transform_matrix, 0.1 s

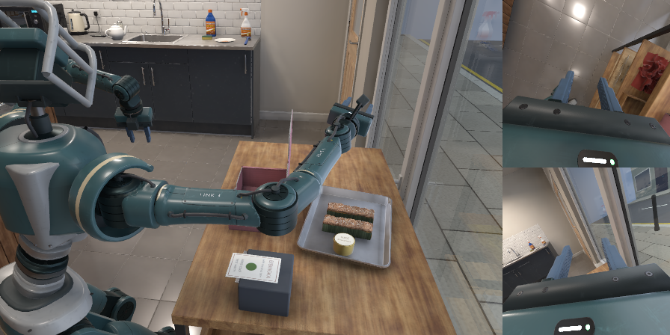R 707 -455 313, 98 15 12, 18 -97 -19, 54. L 398 179 149, 26 23 -94, 63 -77 -1, 44. Base. Camera -291 -811 662, 70 53 -48, 60 -80 0
right matrix: -0.087 0.176 0.981 0.707 -0.208 -0.966 0.155 -0.455 0.974 -0.190 0.120 0.313; gripper: 0.054
left matrix: 0.729 0.634 0.259 0.398 0.591 -0.774 0.228 0.179 0.345 -0.013 -0.938 0.149; gripper: 0.044
base: 0.000 0.000 0.000

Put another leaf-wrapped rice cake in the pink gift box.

right matrix: -0.052 0.016 0.999 0.711 -0.257 -0.966 0.002 -0.486 0.965 -0.256 0.055 0.289
left matrix: 0.729 0.633 0.260 0.398 0.591 -0.774 0.227 0.179 0.345 -0.012 -0.939 0.149
